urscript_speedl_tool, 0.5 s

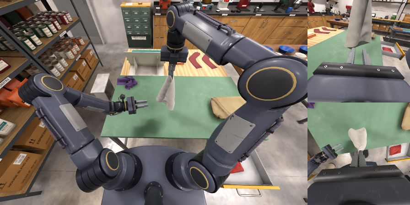R 87 339 423, 1 100 0, 99 -1 -12, 2. L -54 575 394, 96 14 26, 26 0 -97, 22. Base. Head 0 55. Camera 1591, 0 82 57, 100 0 0

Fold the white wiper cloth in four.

speedl(in_tool([0.000, 0.000, 0.000, 0.00, 0.00, 0.00]), a=5) # right
rq_move(255) # right
speedl(in_tool([-0.002, 0.010, 0.042, 0.00, 0.00, 0.00]), a=5) # left
rq_move(205) # left
set_base([0.000, 0.000, 0.000])
set_head([0.00, 0.00])
